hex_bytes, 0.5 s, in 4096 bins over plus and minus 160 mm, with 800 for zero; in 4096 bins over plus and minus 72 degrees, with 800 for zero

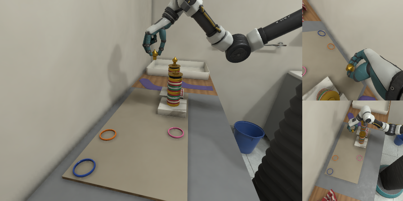R 18 115 693, 0 100 0, -98 0 -20, 22, tips 16 28 124, 24 66 125, 6 65 125, -10 43 56, -22 41 51. Base. Camera 438, 1 45 89, 100 -2 0

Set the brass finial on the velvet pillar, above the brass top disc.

7AE6778877FA8025ACEDD800800800800800800800800800800800800800800800800800800
